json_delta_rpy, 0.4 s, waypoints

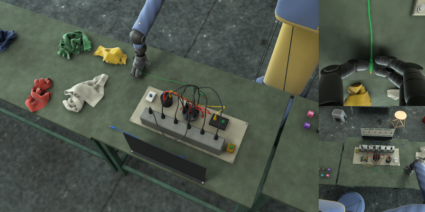R 612 -845 864, 5 -14 -99, 100 0 5, 14, tips 0 -19 158, 15 17 159, -15 18 160. Base. Camera 1499 11 2623, -36 -31 -88, -50 86 -9

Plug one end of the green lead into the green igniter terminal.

{"arm": {"rotation": {"roll": -0.2, "pitch": 0.1, "yaw": 0.2}, "grip": 0.03, "thumb": {"thumb_x": 0.0, "thumb_y": 3.1, "thumb_z": 0.0}, "index": {"index_x": 0.0, "index_y": -5.5, "index_z": 0.5}, "middle": {"middle_x": 0.0, "middle_y": -6.5, "middle_z": 0.0}}, "base": {"forward": 0.0, "left": -0.2, "turn_left": 0.0}}
